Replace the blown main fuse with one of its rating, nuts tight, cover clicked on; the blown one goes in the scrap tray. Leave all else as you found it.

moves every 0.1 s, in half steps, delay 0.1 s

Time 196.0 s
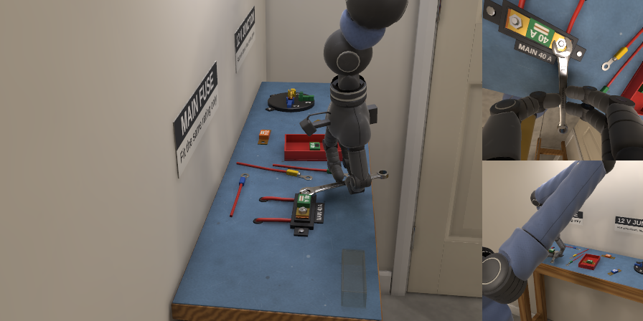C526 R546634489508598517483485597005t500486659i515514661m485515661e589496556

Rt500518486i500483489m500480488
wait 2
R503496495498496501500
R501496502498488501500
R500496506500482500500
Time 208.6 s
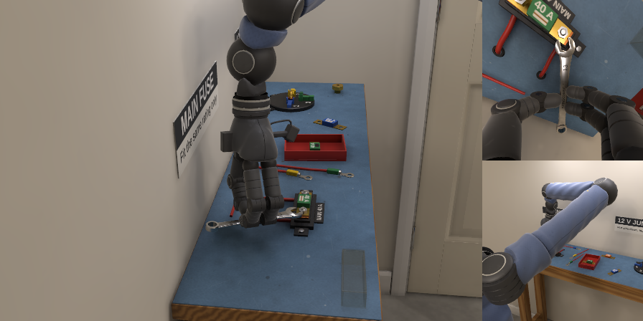C526 R500633458496598482536485408005t500487659i515514661m485514662e570532558

R503472491502476499500e500476479
R505474482504452501500e496466459
R505480471506434500500e493462444
R506488467506428500500e490466434
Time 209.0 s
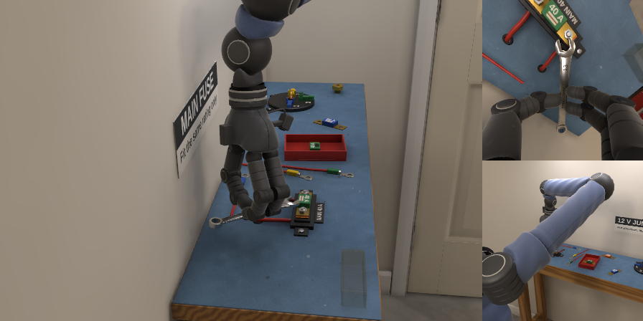C526 R501628456500599484558487419005t500487659i515514661m485514662e570526554

R507494464505426503500e488468430
R507496464505426503500e490470430
R509496462505426503500e493468427
R509498462506426505500e497466425
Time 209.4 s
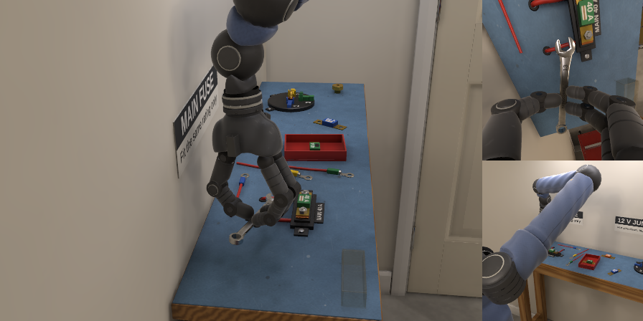C526 R502628449507599490592490461005t500487659i515514661m485514662e568519540

R509498463504424505500
R509500463504424505500
R509502463502426506500
R510506465502426506500
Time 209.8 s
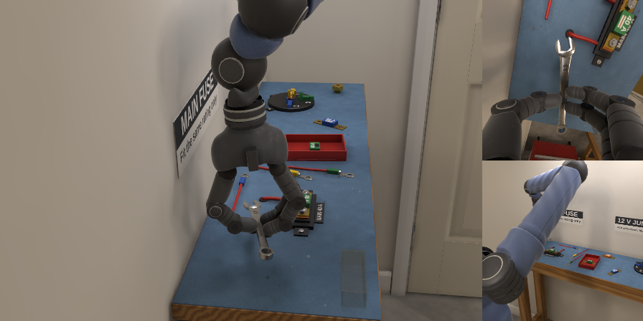C526 R503628442508600496599493509005t500487659i515514661m485514662e568511525

R509508468501426508500
R509514470501426508500e508478451
R509520474500426506500e508480458
R508526479499426504500e504488467
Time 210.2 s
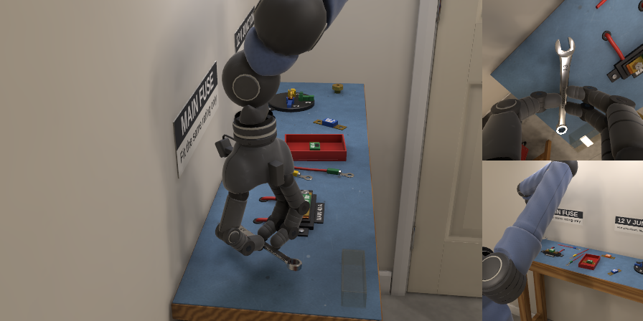C526 R505631435504600501575497566005t500487659i515514661m485514662e570505514

R504528486497428505500i500481487m500482489e502494480
R504530492497436505500e501498489
R503526497497462505500e496506495
R504520499499488503500
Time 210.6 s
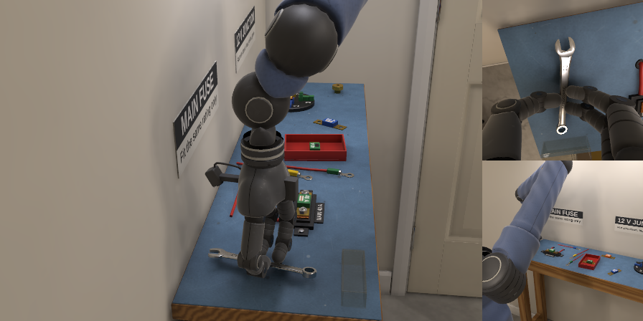C526 R506638433500600501535499594005t500487659i515515661m485515662e571503509

R502514499
R501508497500500500500
hold
hold
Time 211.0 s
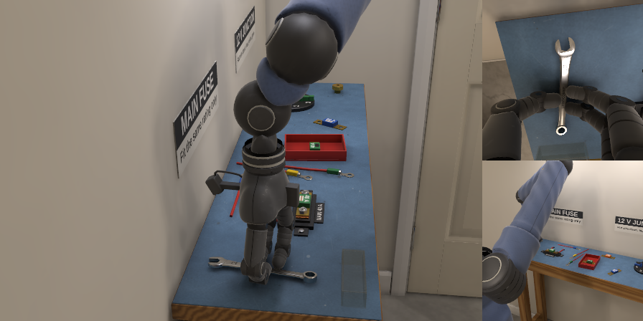C526 R506640433500600500533500594005t500487659i515514661m485514661e570504509

Rt500509494i500490495m500491496
Rt500501500i500500501m500499500
Rt500499500i500502500m500502500
Rt500497499i500504500m500503500
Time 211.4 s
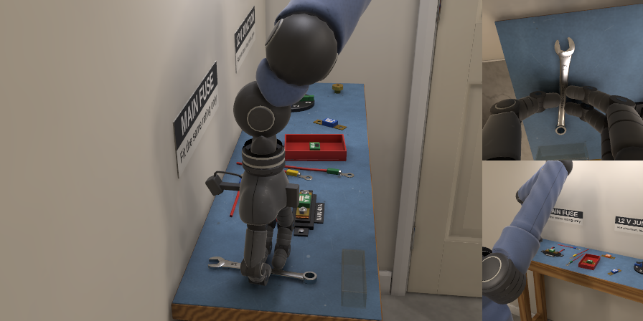C526 R506640433500600500533500594006t500486659i515514661m485514661e570504509

Rt500496499i500505500m500505500
Rt500491500i500508500m500508500
Rt500493500i500507500m500508500
Rm500504500
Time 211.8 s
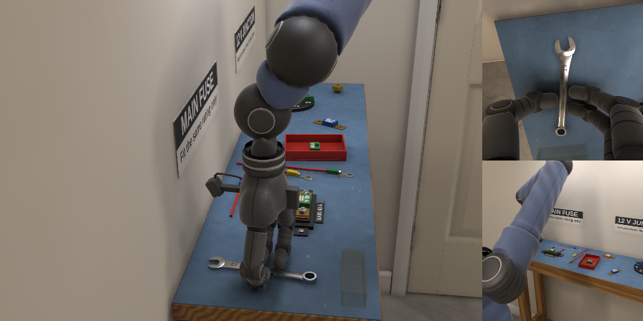C526 R506641433500600500533500594018t500479659i515520661m485520661e570504509

Rt500499500
Ri500499499m500499499
hold
Ri500498500
R502494499i500499500m500499500
R502488499
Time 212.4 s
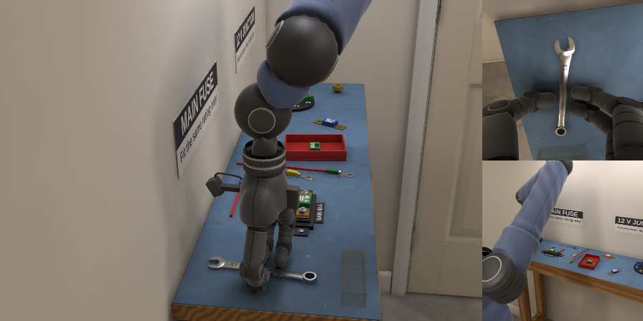C526 R506641433500600500533500594022t500477659i515522660m485522660e570504509

R503476497500506500500
R505462496500518500500
R513454496500536500500
R527452492500554500500
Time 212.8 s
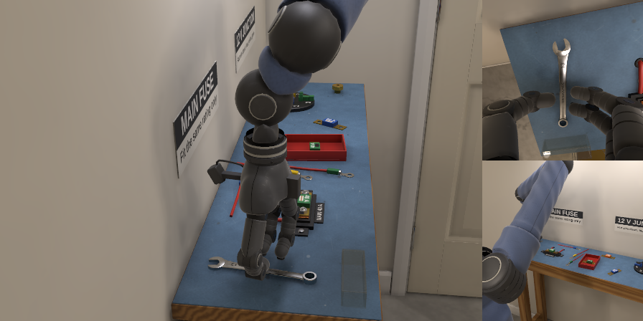C526 R506635433500600500542500591022t500477659i515522660m485521660e572502510

R542456487502564499500
R551466484501566497500e502500518
R559476481499566498500e498504520
R559482481500566500500
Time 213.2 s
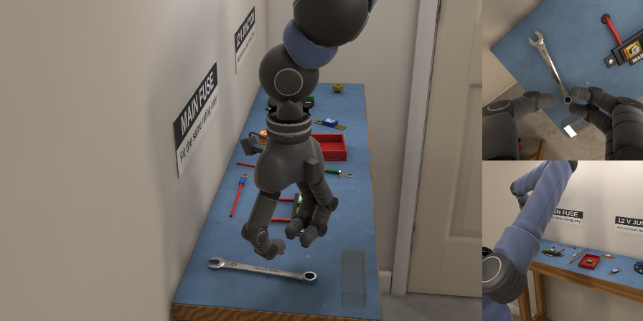C526 R515627430500600500578500562022t500477659i515522660m485521660e573500515

R561486481502566499500
R563488480501568497500
R560488479499566498500
R557488482499560498500e495512510
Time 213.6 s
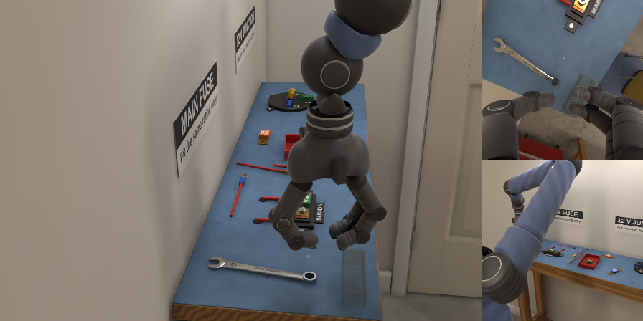C526 R528624426499600500599501517022t500477659i515522660m485521660e572502520

R546488485501550497500
R532492488501534497500
R518496492499518498500
hold
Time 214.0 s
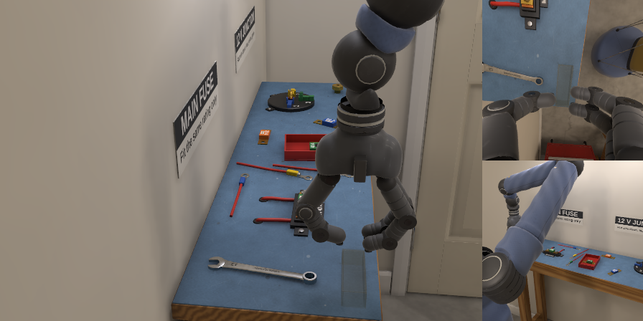C526 R537622424500600500599500485022t500477659i515522660m485521660e572504522

R502498499500502500500
R501498497
hold
Rt500497503i500502503m500503503
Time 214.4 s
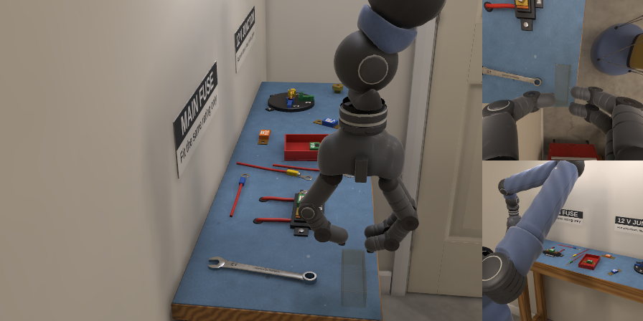C526 R537622424500600500599500483022t500477659i515522660m485521660e572504522

Rt500483514i500517513m500517513
Rt500460520i500542520m500542520
Rt500444515i500555515m500555515
Rt500451504i500548504m500549504
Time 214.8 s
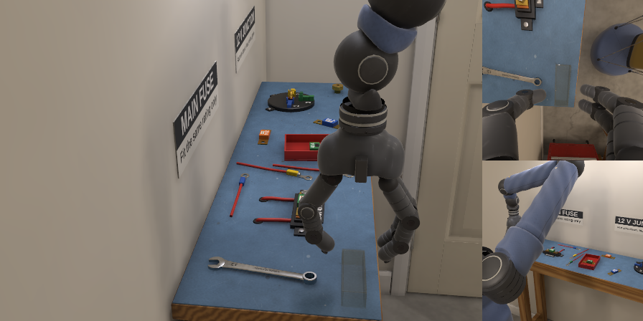C526 R537622424500600500599500483079t500449677i515551679m485551678e572504522

Rm500528498
Rt500487496i500513497m500513497
hold
Rt500498499
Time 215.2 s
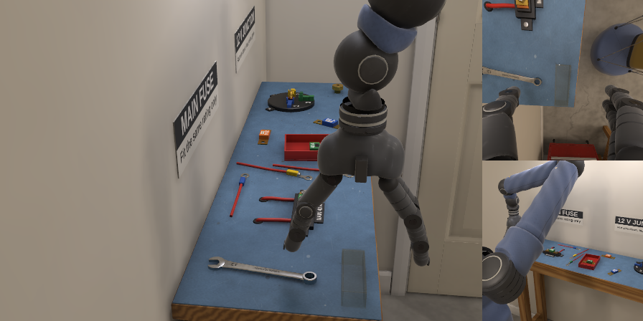C526 R537622424500600500599500483152t500409677i515589678m485589678e572504522

Rt500504499i500496500m500496499
Rt500518506i500478506m500480506
Rt500521506i500475506m500475506
Rt500520505i500475505m500475505
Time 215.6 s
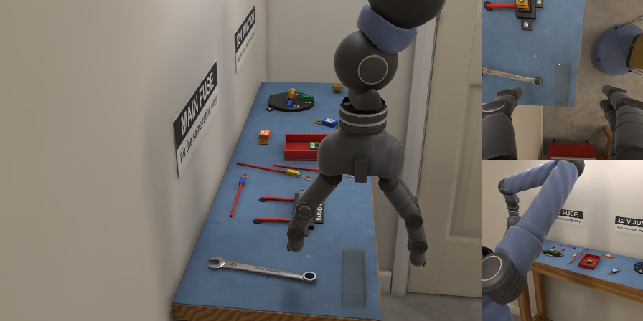C526 R537622424500600500599500483137t500419679i515578681m485579681e572504522

Rt500512502i500483502m500482502
Rt500509501i500487500m500486500
Rt500509500i500491499m500489499
Rt500509499i500492498m500491498
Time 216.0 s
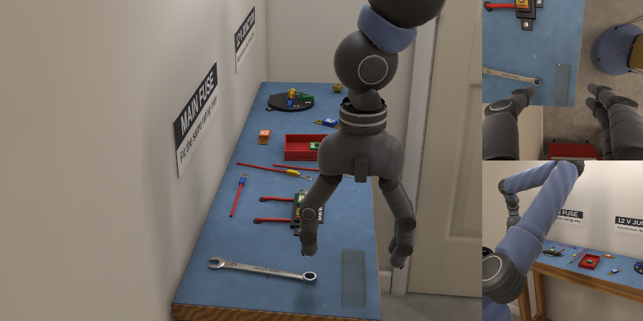C526 R537622424500600500599500483096t500436683i515555684m485555684e572504522

Rt500510499i500492498m500492498
Rt500512498i500492498m500492498
Rt500512497i500492497m500492497
Rt500512496i500493497m500492497
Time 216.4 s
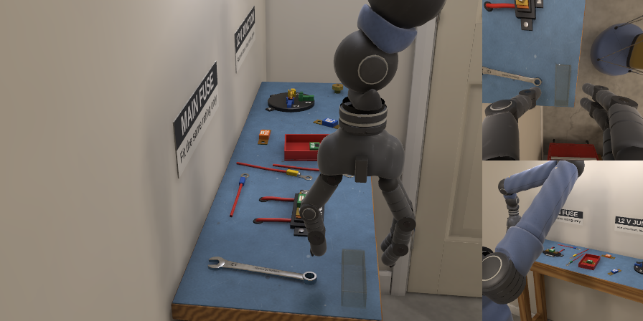C526 R537622424500600500599500483072t500450681i515545682m485544681e572504522

Rt500510496i500493497m500494497
R501502497t500507497i500494498m500496498
R502512499t500510497i500491498m500493498
R502526499t500504499i500497499m500498499
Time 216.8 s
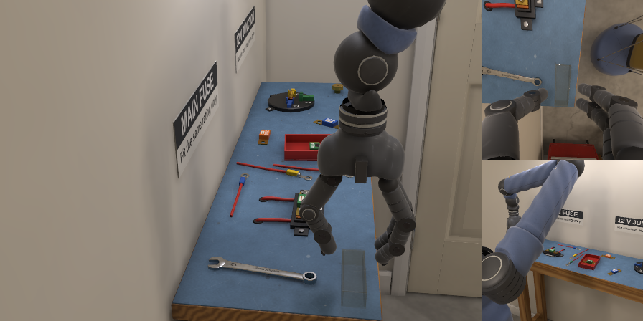C526 R537623424500600500599500483051t500462677i515536678m485536678e571504522

R500540500t500507499i500495499m500495499
R500542500t500498501i500502501m500501501
R502534499500498500500
R503520497
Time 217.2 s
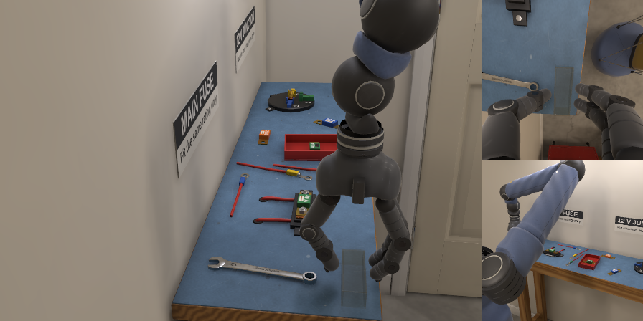C526 R537631424500600500599500483044t500467676i515533678m485533678e569509522

R503510497i500501500
R501504497
hold
hold
